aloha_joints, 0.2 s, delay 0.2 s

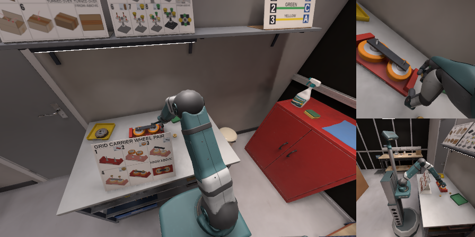R joints -8 39 103 1 11, 657 109 98, -1 12 -99, 100 -1 -1, 29, tips 16 17 107, 16 78 107, 6 44 74. Torso joints 686. Base. Camera 19 150 792, 69 -20 -69, -28 -96 0
[-0.146, 0.678, 1.798, 0.022, 0.196, 0.30, 0.016, 0.017, 0.107, 0.016, 0.078, 0.107, 0.006, 0.044, 0.074, 0.686, 0.000, 0.000, 0.000]

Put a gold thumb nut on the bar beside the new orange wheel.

[-0.013, 0.660, 1.940, -0.062, 0.032, 0.30, 0.016, 0.017, 0.107, 0.016, 0.078, 0.107, 0.007, 0.044, 0.074, 0.686, 0.000, 0.000, 0.000]
